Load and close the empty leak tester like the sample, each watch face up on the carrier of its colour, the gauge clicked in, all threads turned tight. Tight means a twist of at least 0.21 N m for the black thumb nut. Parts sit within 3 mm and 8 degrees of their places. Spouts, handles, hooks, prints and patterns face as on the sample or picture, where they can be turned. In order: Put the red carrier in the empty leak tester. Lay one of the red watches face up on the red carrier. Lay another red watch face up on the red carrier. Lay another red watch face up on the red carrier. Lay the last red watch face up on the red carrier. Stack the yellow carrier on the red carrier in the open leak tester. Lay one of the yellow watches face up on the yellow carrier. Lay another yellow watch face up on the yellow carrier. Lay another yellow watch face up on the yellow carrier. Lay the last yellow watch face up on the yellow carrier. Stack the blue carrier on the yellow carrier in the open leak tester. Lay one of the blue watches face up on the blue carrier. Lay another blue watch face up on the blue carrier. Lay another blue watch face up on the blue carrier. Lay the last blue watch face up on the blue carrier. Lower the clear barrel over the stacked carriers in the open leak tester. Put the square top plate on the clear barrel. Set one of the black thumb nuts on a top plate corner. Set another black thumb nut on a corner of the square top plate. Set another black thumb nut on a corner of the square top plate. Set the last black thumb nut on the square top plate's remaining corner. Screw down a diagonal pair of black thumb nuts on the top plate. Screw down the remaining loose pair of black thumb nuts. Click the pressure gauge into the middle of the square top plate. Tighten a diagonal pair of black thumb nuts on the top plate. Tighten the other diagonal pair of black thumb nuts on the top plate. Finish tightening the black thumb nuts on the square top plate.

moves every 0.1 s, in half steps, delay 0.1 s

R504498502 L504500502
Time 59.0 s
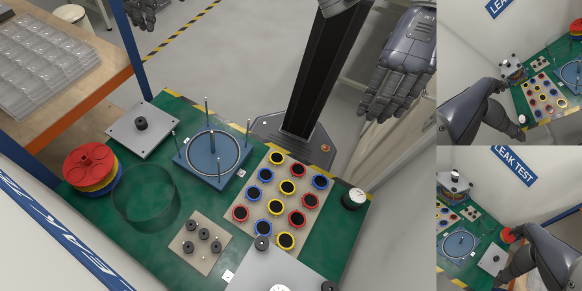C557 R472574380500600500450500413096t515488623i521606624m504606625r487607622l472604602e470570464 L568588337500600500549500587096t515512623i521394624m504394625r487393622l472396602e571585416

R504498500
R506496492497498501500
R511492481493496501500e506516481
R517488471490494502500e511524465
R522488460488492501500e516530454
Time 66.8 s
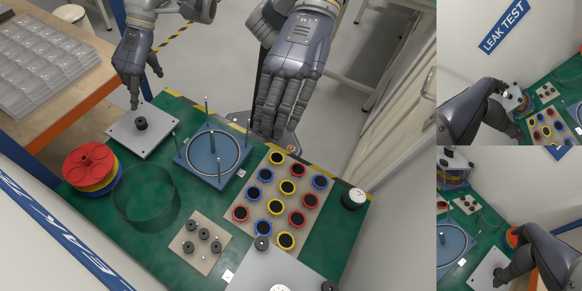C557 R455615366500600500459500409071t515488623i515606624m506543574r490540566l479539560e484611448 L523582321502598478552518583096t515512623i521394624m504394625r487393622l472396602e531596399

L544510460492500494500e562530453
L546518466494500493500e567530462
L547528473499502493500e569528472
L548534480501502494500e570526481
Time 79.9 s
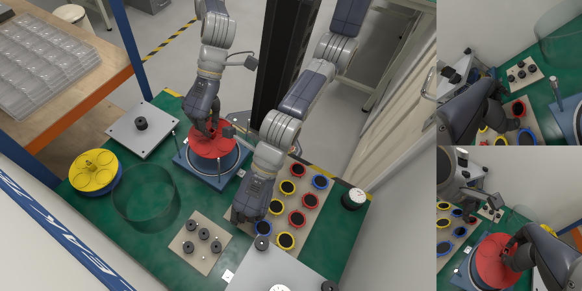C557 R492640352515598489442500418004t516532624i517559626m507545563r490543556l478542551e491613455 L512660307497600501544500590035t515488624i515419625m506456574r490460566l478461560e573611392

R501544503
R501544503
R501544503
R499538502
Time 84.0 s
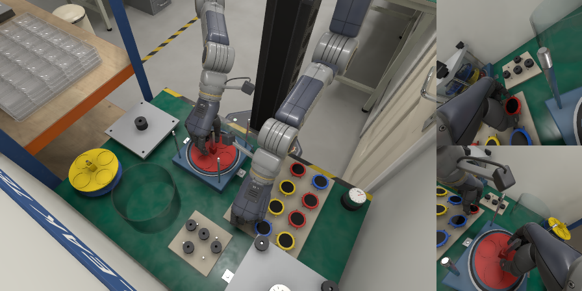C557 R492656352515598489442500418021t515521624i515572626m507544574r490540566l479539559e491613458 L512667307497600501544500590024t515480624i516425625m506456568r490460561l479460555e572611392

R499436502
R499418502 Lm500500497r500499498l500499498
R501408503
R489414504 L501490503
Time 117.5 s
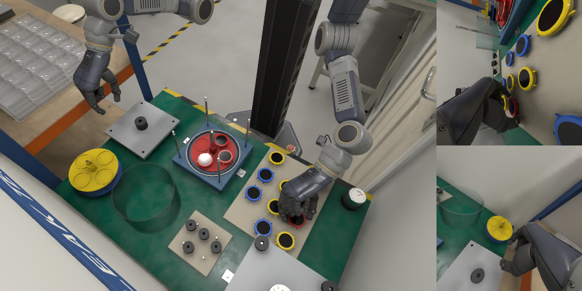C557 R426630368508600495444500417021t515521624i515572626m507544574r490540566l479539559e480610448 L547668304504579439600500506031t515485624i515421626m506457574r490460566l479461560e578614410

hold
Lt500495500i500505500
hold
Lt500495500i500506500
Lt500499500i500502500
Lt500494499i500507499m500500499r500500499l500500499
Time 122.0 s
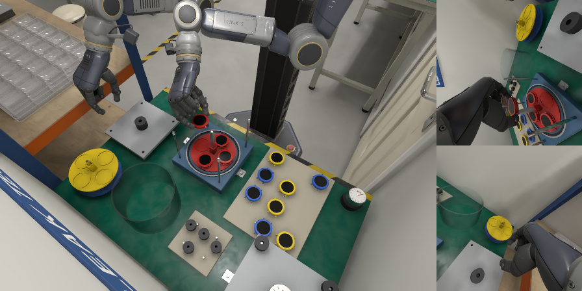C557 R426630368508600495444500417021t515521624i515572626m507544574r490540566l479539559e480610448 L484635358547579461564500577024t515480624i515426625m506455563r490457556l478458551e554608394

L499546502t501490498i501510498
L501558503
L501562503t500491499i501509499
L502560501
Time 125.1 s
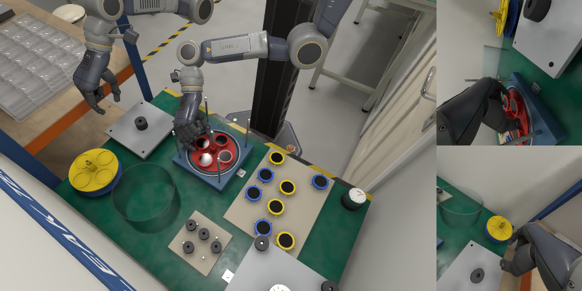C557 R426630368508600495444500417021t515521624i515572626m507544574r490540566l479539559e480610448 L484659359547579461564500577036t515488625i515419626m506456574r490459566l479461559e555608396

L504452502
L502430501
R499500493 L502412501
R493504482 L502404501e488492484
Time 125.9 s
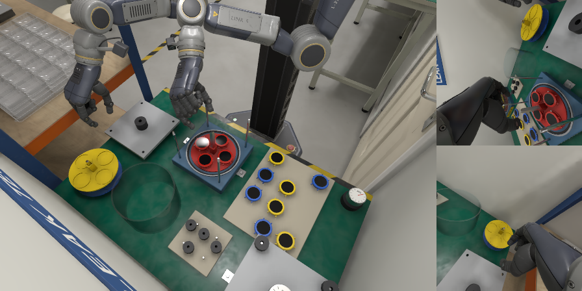C557 R421633357510599494444500417021t515521624i515572626m507544574r490540566l479539559e477607442 L487628356545581463563500577036t515488625i515419626m506456574r490459566l479461559e555608393

R464522414494500493500 L582494429515494520500
R463522416493498495500 L585500426513494519500
R470526434 L583510427513496519500
R482534461496500498500 L577526429514496522500
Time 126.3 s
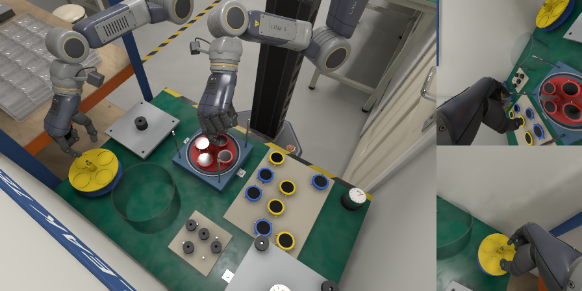C557 R413639339516598491445501416021t515521624i515572626m507544574r490540566l479539559e467597429 L504627340534590474561501580036t515488625i515419626m506456574r490459566l479461559e569612397

R493532486 L573542434514494522500
R499518497 L569554439514494522500
L564564443515496520500
L564568445513496519500
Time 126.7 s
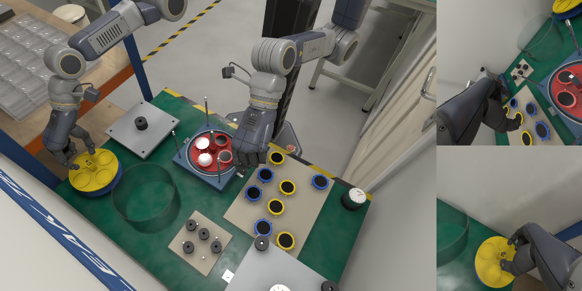C557 R411645335516598490445500416021t515521624i515572626m507544574r490540566l479539559e464593425 L519638326519597486557501582036t515488625i515419626m506456574r490459566l479461559e577613405

R501500503 L562570444513494521500
R501500503 L561570446513494521500
L553562455512496518500
L538550469510498513500
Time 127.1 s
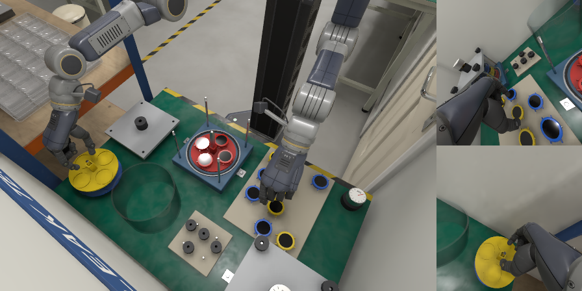C557 R411645335516598490445500416021t515521624i515572626m507544574r490540566l479539559e464593425 L531654315505600497554500584036t515488625i515419626m506456574r490459566l479461560e578614407

L521534481504498506500
L508518492
L501506503500500500500
hold
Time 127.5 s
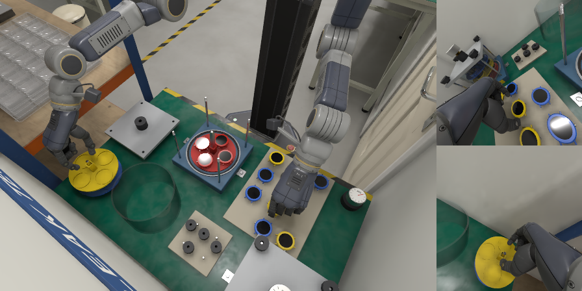C557 R411645335516598490445500416021t515521624i515572626m507544574r490540566l479539559e464593425 L535660311500600500553500585036t515488625i515419626m506456574r490459566l479461560e578613405

L501500503
hold
hold
hold
hold
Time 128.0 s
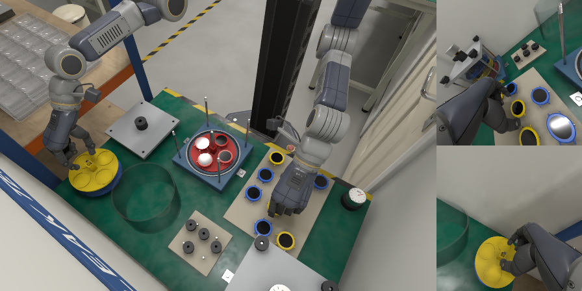C557 R411645335516598490445500416021t515521624i515572626m507544574r490540566l479539559e464593425 L535660311500600500553500585036t515488625i515419626m506456574r490459566l479461560e578614405

L499498502
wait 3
R501508503
R501518503500498500500
R501524503
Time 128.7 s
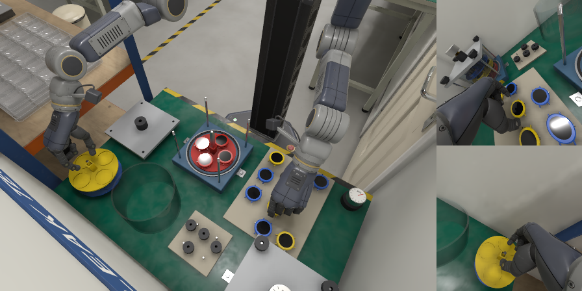C557 R411646335516598490445500416021t515521624i515572626m507544574r490540566l479539559e464593425 L535660311500600500553500585036t515488625i515419626m506456574r490459566l479461559e578613405

R502524501
R502522501
R501516503
R501508503
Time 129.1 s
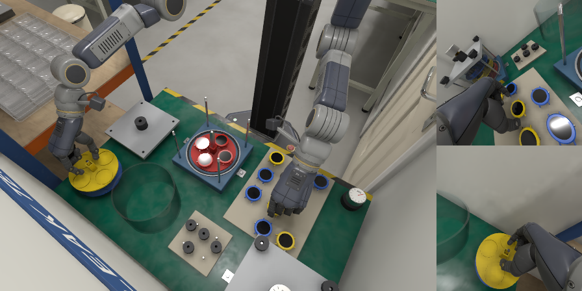C557 R411651335516598490446500416021t515521624i515572626m507544574r490540566l479539559e463592424 L535660311500600500553500585036t515488625i515419626m506456574r490459566l479461560e578613405

hold
hold
Rt500504500i500495500
Ri500494500
Rt500504500i500494500
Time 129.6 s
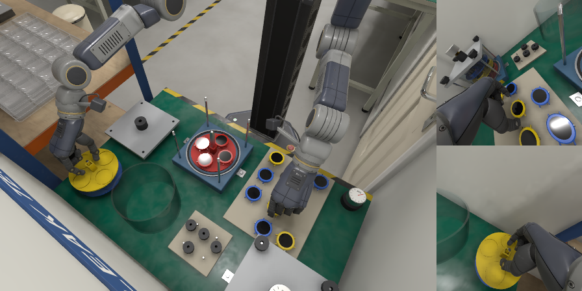C557 R411652335516598490446500416018t515523624i515570626m507544574r490540566l479539559e463592424 L535660311500600500553500585036t515488625i515419626m506456574r490459566l479461560e578613405

Rt500504500i500494500
Ri501494500
Rt500504500i501493500
Rt500504500i501493500
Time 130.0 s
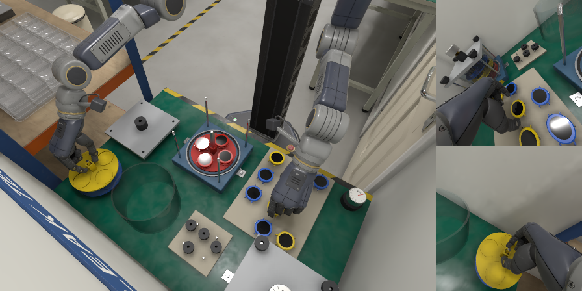C557 R411652335516598490446500416010t515528624i516562626m507544574r490540566l479539559e463592424 L535660311500600500553500585036t515488625i515419626m506456574r490459566l479461560e578613405

Rt500504500i501494500
Rt499500500i500497499
Rt500507498i501491497m500500499r500500499l500500499
Rt501515495i502485494m500500497r500500497l500500497
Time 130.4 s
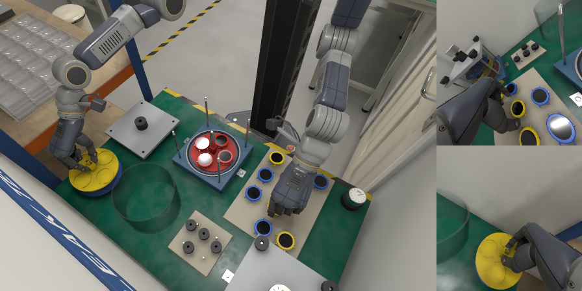C557 R411652335516598490446500416007t515529625i516558626m507544574r490540566l479539559e463592424 L535660311500600500553500585036t515488625i515419626m506456574r490459566l479461560e578613405

Rt502519494i503482493
R501494503m500500497r500500497l501500497
R503480503t502519494i503481492m500500497r500500497
R502462501m500500497r500500497l501501498
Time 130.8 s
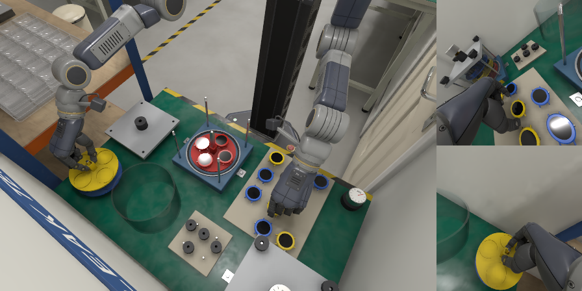C557 R411652335516598490446500416005t515531624i516557626m507544570r490540563l479539556e463592424 L535660311500600500553500585036t515488625i515419626m506456574r490459566l479461560e578614405

R502444501t503519494m500500497r500500497l500500498 L501498503
R505430502
R519428506m500500497r500501497l500500498
R539432511
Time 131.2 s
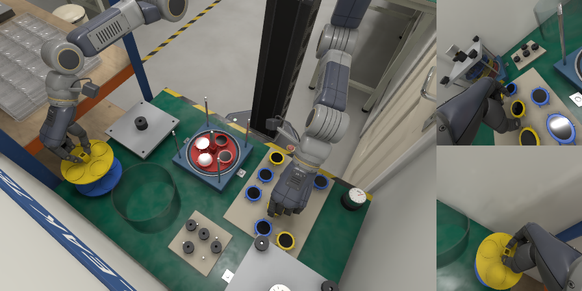C557 R412639335516598489446500416005t515531624i516557625m507544567r490540559l479540554e464593425 L535660311500600500553500585036t515488625i515419626m506456574r490459566l479461560e578613405

R568444515500502500500m500500497l500501498e543528512
R590454518m500500497r499501498
R600458522500502500500
R601460523501504498500
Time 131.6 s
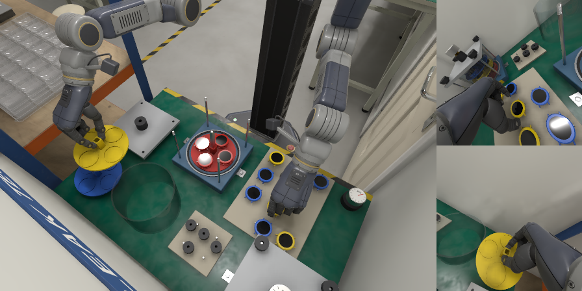C557 R428628338515598489445499417005t515531624i516557625m507544563r490542557l478541551e473599428 L535660311500600500553500585036t515488625i515419626m506456574r490459566l479461560e578614405

R602466521m500501499r500502499l500501499
R604476522
R606486523
R607496521
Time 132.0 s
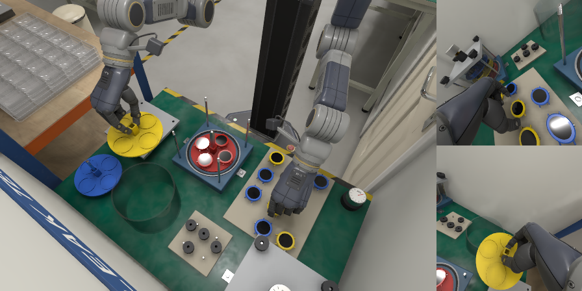C557 R450621343516598489443500418005t515531624i516557625m507545562r490543556l478542550e482605435 L535660311500600500553500585036t515488625i515419626m506456574r490459566l479461560e578614405

R607500521500500500500
R606500523
R608498524
R606500523
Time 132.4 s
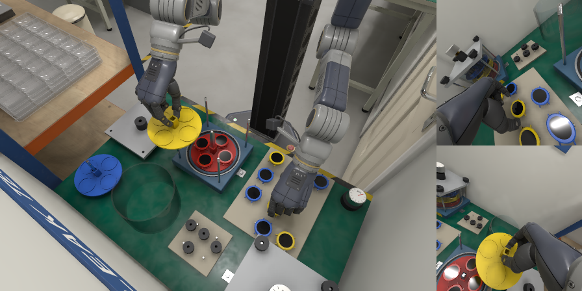C557 R473621348515598488443499418005t515531624i516557625m507545562r490543556l478542550e489609443 L535660311500600500553500585036t515488625i515419626m506456574r490459566l479461560e578614405

R594510520
R580522518
R547538512
R515544506
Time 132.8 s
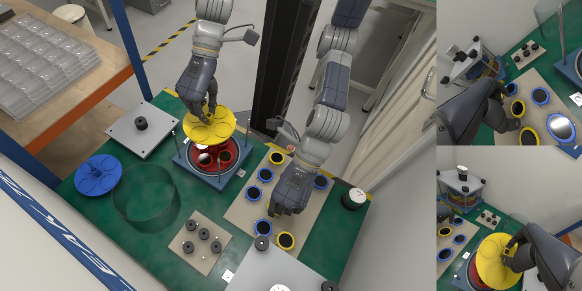C557 R493625352515598489443499418005t515531624i516557625m507545562r490543556l478542550e492611448 L535660311500600500553500585036t515488625i515419626m506456574r490459566l479461560e578614405

R501532503
R499514502
R499502502
hold
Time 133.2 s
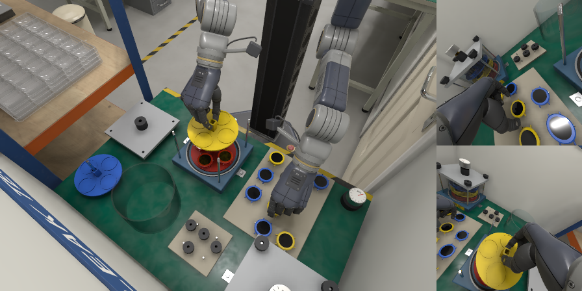C557 R493631352515598489443500418005t515531624i516557625m507545562r490543556l478542550e492612452 L535660311500600500553500585036t515488625i515419626m506456574r490459566l479461560e578614405

hold
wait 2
R497498503
hold
hold
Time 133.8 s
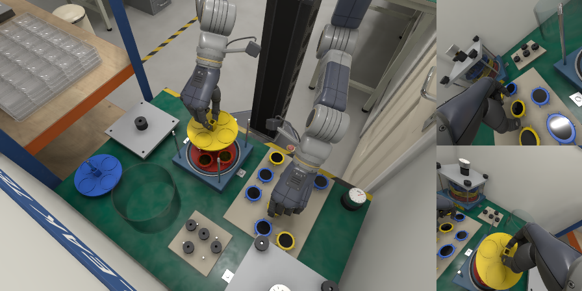C557 R493631352515598489443500418005t515531624i516557625m507545562r490543556l478542550e492612452 L535660311500600500553500585036t515488625i515419626m506456574r490459566l479461560e578614405

hold
R499500502500502500500
R497502501500506500500
R497506501500508500500
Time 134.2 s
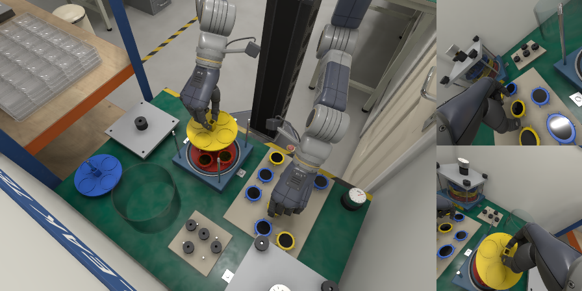C557 R493631352515598489442500418005t515531624i516557625m507545562r490543556l478542550e492612452 L535660311500600500553500585036t515488625i515419626m506456574r490459566l479461560e578614405

R500506500
R499508502500502500500
R499508502t503519494i503482493
R499508502
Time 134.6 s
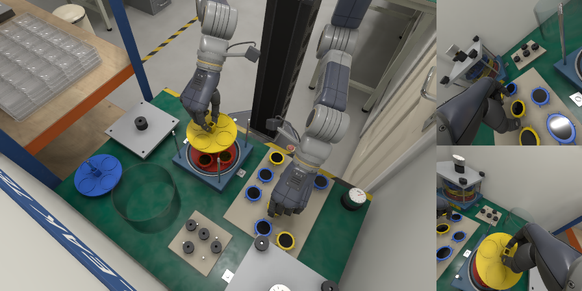C557 R492633352515598488440500420005t515531624i516557625m507545562r490543556l478542550e493612452 L535660311500600500553500585036t515488625i515419626m506456574r490459566l479461559e578614405

R499508502
R500508504
R500506504
R499504502
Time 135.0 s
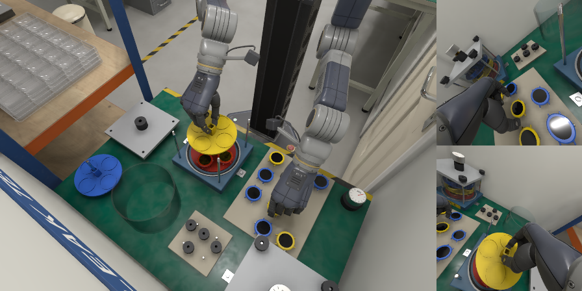C557 R492635352515598489440500420005t515531624i516557626m507545562r490543556l478542550e492612452 L535660311500600500553500585036t515488625i515419626m506456574r490459566l479461560e578614405

R499502502
hold
hold
R499514502
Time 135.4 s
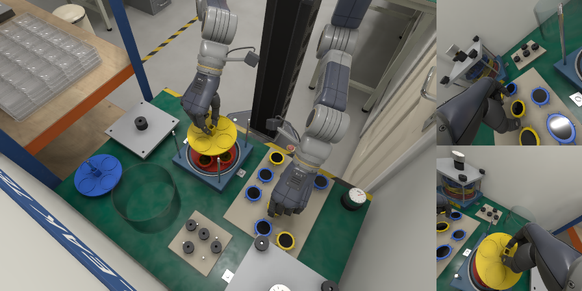C557 R492635352515598489440500420005t515531624i516557626m507545562r490543556l478542550e492612453 L535660311500600500553500585036t515488625i515419626m506456574r490459566l479461560e578614405

R499530502
R499540502
R499544502
R499544502
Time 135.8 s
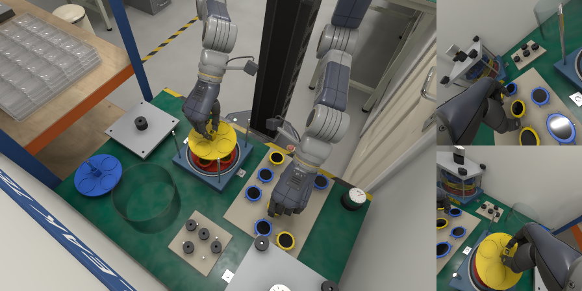C557 R492642352515598489440500420005t515530624i516557626m507545562r490543556l478542550e492612454 L535660311500600500553500585036t515488625i515419626m506456574r490459566l479461560e578614405

R499538502
R499526502
R499516502
hold
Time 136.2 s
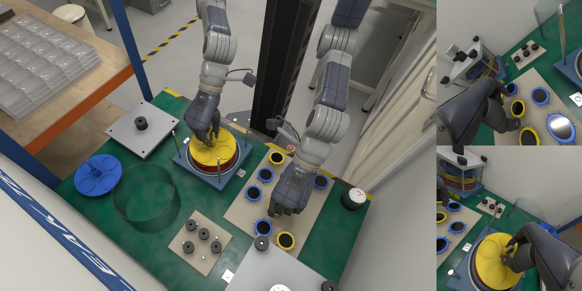C557 R492650352515598489440500420005t515530624i516557626m507545562r490543556l478542550e492613456 L535660311500600500553500585036t515488625i515419626m506456574r490459566l479461560e578614405

hold
hold
R499500502t502515496i502487495 L499508502t500497500i500502500
Rt501505499i501496499 L501518503t500496500i500504500l500500499
Rt500499500i500501500 L500522504t500498500i500502500l501500500
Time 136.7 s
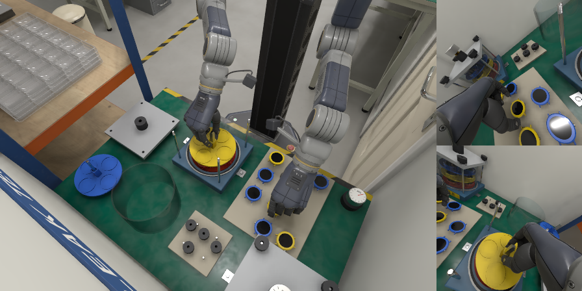C557 R492650352515598488440500420005t515530624i516557626m507545562r490543556l478542550e492613457 L535661311500600500553500585035t515488625i515419626m506456574r490459566l479461560e578614405

Rt500498500i500502500 L501522503
Rt500497500i499503500 L499520502l500500501
Rt500497500i499504500 L499516502
Rt500490500i499514500m500499505r500498504l500499503
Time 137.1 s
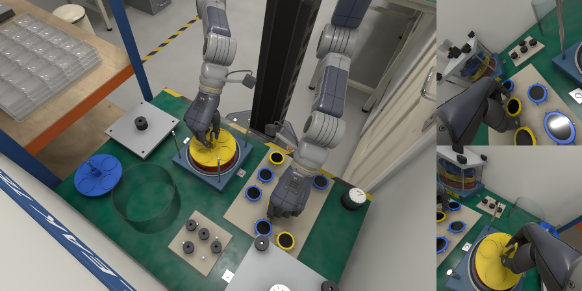C557 R492650351515598489439500420010t515527625i516559626m507545562r490543556l478542550e492613457 L535666311500600500553500585032t515486625i515421626m506456574r490459566l479461559e578614405

Rt500493500m500499504r500499503
Rt500497500m499499507r500498507l501498506
Ri500502500m499500506r500499504l501499503
Rm500500506r500500504 Lt500496500i500505500
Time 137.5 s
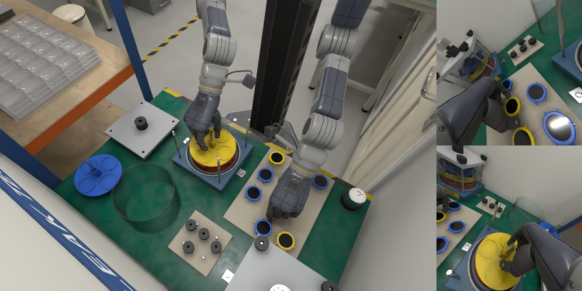C557 R492650351515598489439500420023t515520625i515572626m507544567r490542560l478540554e492613457 L535667311500600500553500585032t515486625i515421626m506456574r490459566l478461560e578614405

Rt500501500m500500502r500500502l500500502 Lt500495500i500506500
Rm500500502r500500502l500500503 Lt500495500i500507500
Rm500500502r500500502l500500502 Lt500499500i500503500
Rr500500502l500500502 Lt500494499i501508498l500500499
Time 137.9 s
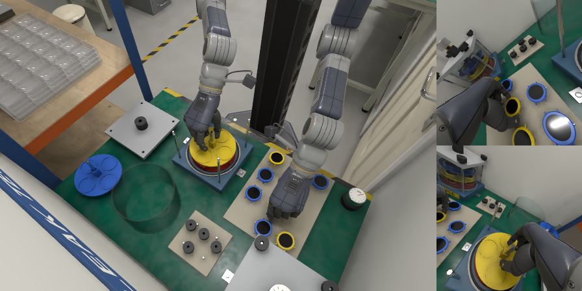C557 R492650351515598489440500420022t515521625i515572626m506544572r490541564l478539558e492613457 L535667311500600500553500585027t515483625i515425626m506456574r490459566l478461560e578614405

Rr500499501l501500501 Lt501488498i502513497m500500497r500500497l501500497
R501498503r500499501 Lt501484497i502515497
R501490503 Lm500500497r500500497l501499497
R501482503 Lt501484497m500500497r500500497l501500497
